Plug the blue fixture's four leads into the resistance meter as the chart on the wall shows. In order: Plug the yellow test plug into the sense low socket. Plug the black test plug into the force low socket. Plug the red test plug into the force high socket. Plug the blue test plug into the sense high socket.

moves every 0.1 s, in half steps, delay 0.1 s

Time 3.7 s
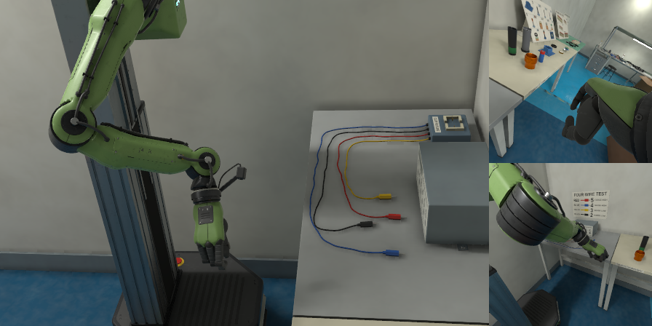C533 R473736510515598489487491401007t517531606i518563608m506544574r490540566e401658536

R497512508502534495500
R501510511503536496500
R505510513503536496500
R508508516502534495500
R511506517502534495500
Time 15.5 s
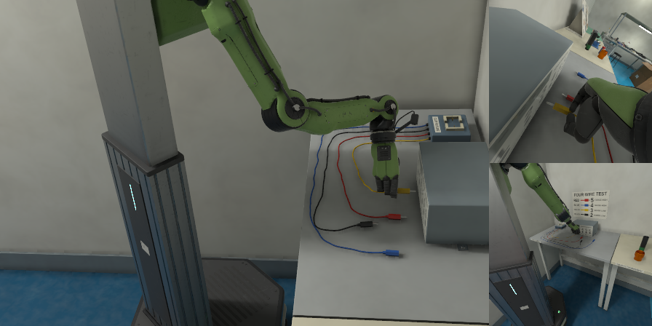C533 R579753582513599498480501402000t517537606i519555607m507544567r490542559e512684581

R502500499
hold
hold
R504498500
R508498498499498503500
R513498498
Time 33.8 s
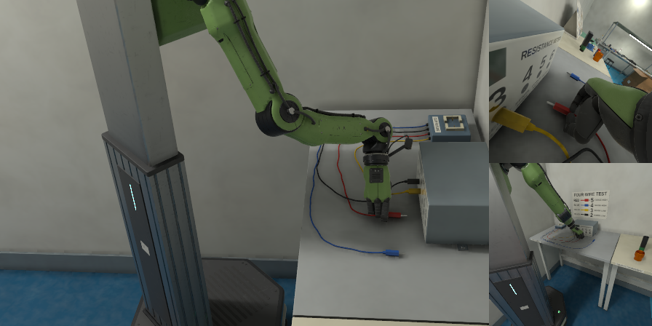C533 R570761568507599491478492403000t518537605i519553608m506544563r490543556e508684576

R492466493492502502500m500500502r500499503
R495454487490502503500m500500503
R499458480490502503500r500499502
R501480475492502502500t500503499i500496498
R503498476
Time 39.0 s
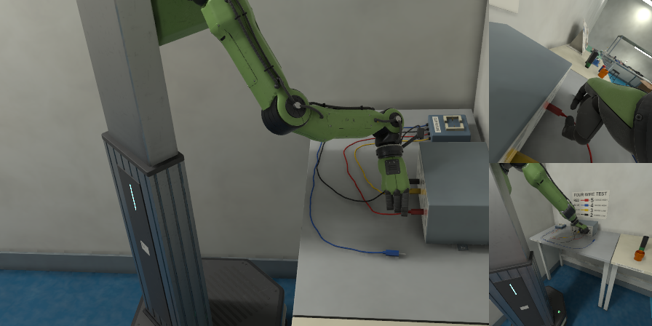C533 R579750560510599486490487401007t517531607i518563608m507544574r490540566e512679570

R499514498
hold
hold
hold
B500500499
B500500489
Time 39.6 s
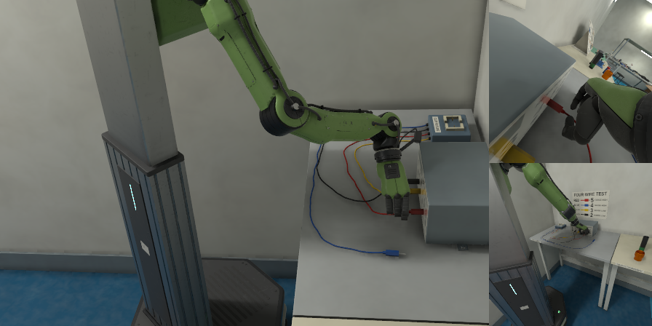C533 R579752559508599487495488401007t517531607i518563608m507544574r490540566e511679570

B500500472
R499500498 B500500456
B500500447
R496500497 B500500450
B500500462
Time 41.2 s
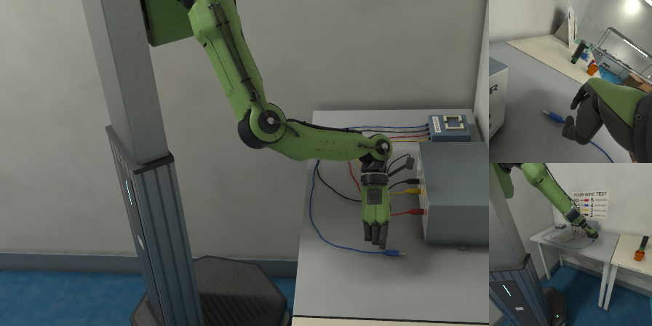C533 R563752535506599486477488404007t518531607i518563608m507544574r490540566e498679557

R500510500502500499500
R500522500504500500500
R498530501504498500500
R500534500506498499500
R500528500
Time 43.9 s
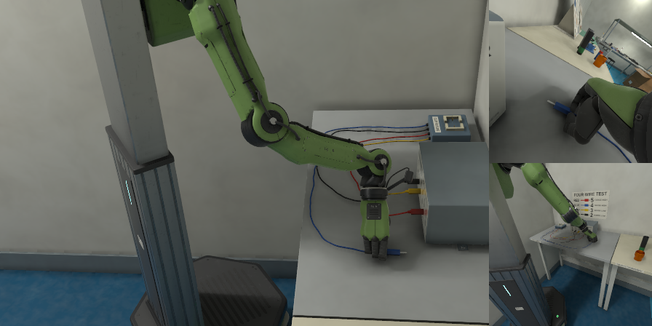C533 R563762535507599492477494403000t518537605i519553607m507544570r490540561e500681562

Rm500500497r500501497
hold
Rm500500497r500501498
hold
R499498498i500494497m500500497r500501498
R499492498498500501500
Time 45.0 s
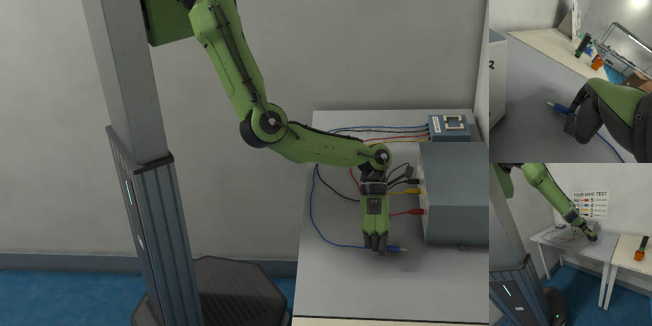C533 R563758536506599490477491403000t517537606i519553608m507545563r490542556e499681560

R508462547502500499500i501497498m500499503r500500502
R508474565506500499500i501496498
R509490576511498499500t501504499m500500501
R512498581514498497500t500503499m500500499r500500499
R514500580514498497500i500497498m500500499r500499500
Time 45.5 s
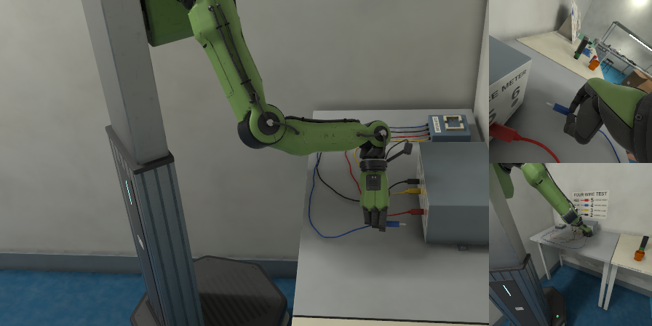C533 R565750549507599493478495403000t517537606i519553608m507544567r490542559e498682561

R511502580514500497500
R512502577514500497500m500500501
R512502563513498498500
R513504547510498497500
R515508526508500498500
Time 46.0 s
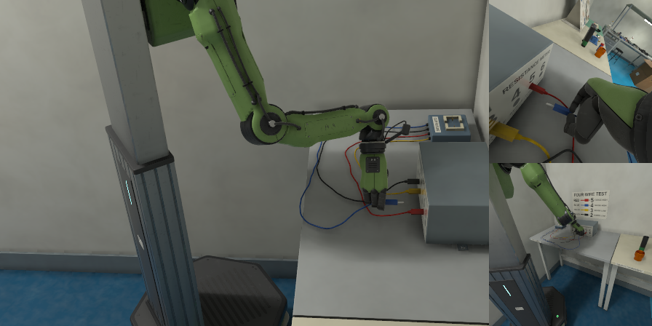C533 R568750570510599506479508403000t517537606i519554608m507544566r490541559e499686570

R516510510
R513506503
hold
hold
hold
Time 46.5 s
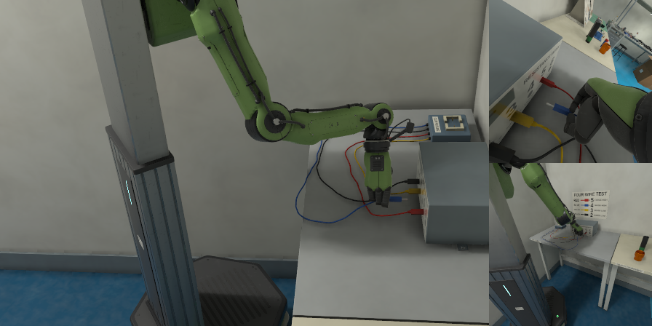C533 R571752573511599510479512403000t517537606i519554608m507544567r490541559e502687574

R512502496501502497500
R521504494500504496500
R526504494501504497500
R526504494501504497500
R522500495501502497500
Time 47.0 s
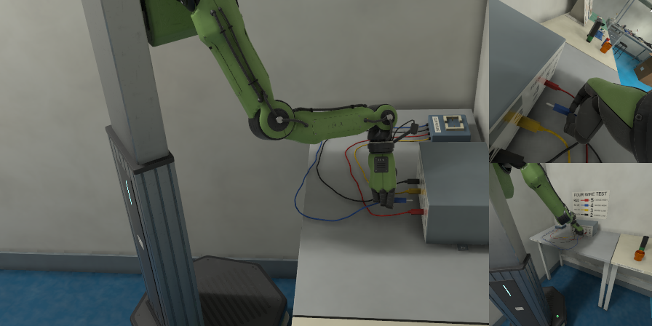C533 R575753572513599510477512403000t517537606i519554608m507544567r490541559e504686575

R514500497
hold
R502500499
hold
hold
R504498500
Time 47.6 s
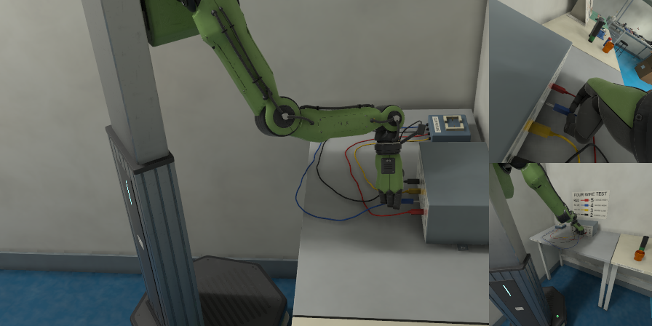C533 R579753571514599510477513404000t517537606i519554608m507544567r490541559e507685576

R511498499500500500500
R513500500
R513500500
R511500499500500500500
R513498498
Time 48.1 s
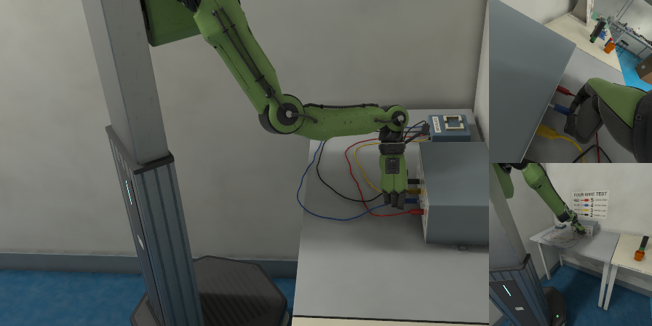C533 R581753571513598511477514404000t517537606i519554608m507544567r490541559e510684577

R517498498502500499500i501496498
R522498500t502504498i501495497m500500499r500501500
R524498499i501494497m500501498r500501499
R527494500t502505498r500501498
R530492498503498496500t503506498i502493496m500501498r500501498
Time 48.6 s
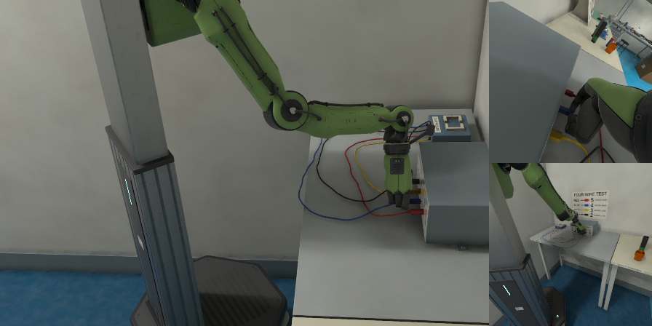C533 R584753571513598512476515404000t515537605i519554608m507545565r490542558e513683579

R530494498m500500498r500501498
R530494501
R527494500
R512498501499498498500
R495500503
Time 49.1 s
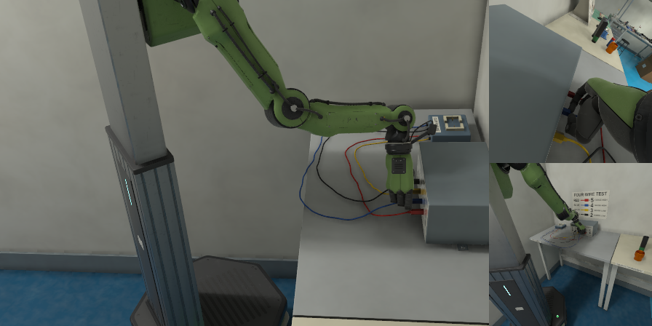C533 R585753571514598512476515404000t515537606i520555609m507545563r490543556e514682579

R492500502
R496500500
R496500502500500500500t500504498i499495497
R498500501t500502499i499496498m500500501r500499501
Rm500500502
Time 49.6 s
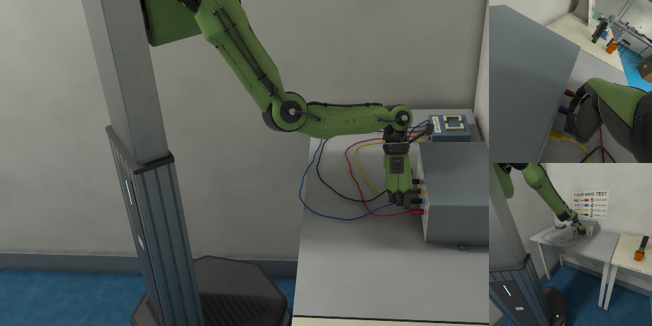C533 R584753571515598512477515404000t518538606i520553608m507545563r490543556e512683578

Rt500496502i499503500m500499504r500499503
R498500501t499488501i498515500m499500506r500498506
R496500502t498482501i498519500m499499504r500498507
R496498500t499484499i498517499m499500507r500498507
R493492499498500501500t499491500i499513499r500500504
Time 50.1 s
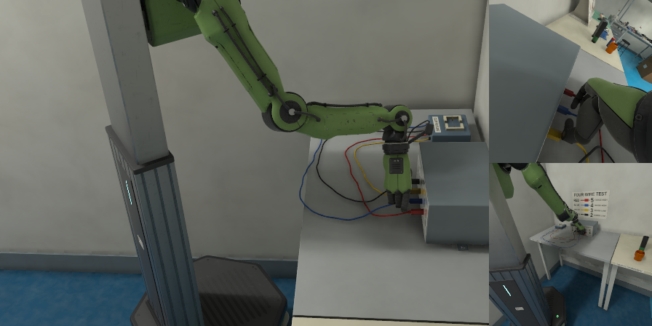C533 R584753571514598512477515404017t516523607i517568608m506544569r490540563e512683578

R493482499t500496499i498511499
R489474501496500502500i498509500
R481468503496500502500i499503500
R462466506495496503500i500498500
R445468507495492503500
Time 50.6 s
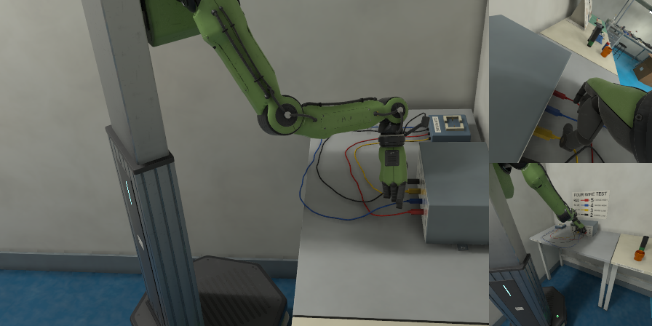C533 R580747571513599508477511403030t516517606i516580607m506544574r490540566e509684575

R436470510495492503500
R436470510495492503500
R442474509497490504500
R452480506497492504500
R462486506
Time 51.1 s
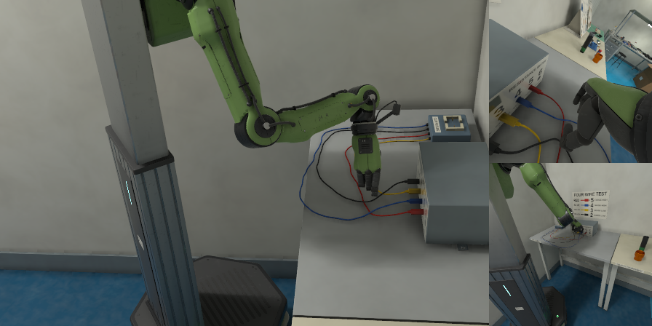C533 R563739573511599505485506401029t516517606i516578607m506544574r490540566e496686567

R474490506498498501500
R485494505
hold
hold
hold
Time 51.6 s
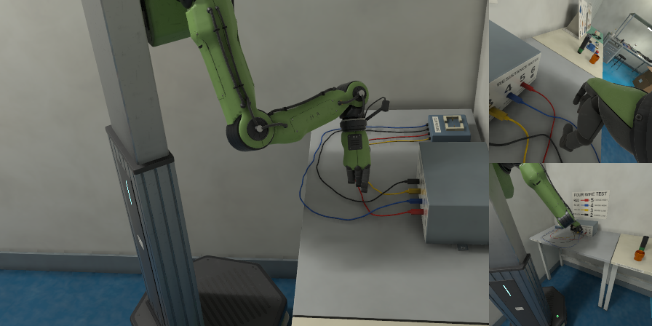C533 R558737574510599504487505401029t516517606i516578607m506544574r490540566e491686564

hold
R500500500
hold
hold
hold
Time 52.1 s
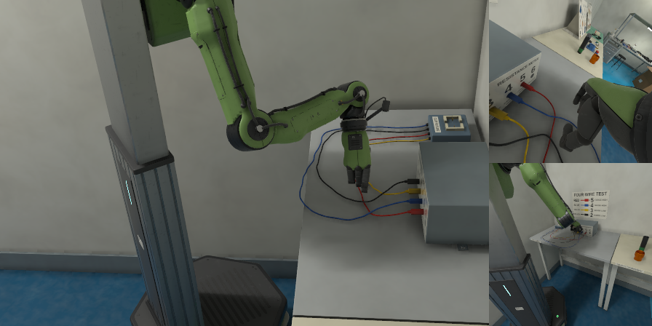C533 R559737574510599504486505401029t516517606i516578607m506544574r490540566e491686564

hold
hold
hold
hold
hold
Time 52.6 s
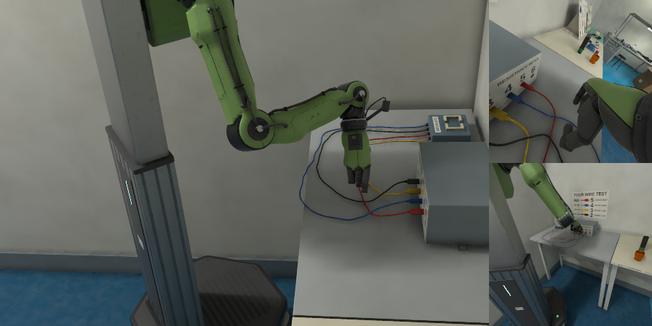C533 R559737574510599504486505401029t516517606i516578607m506544574r490540566e491686564

done
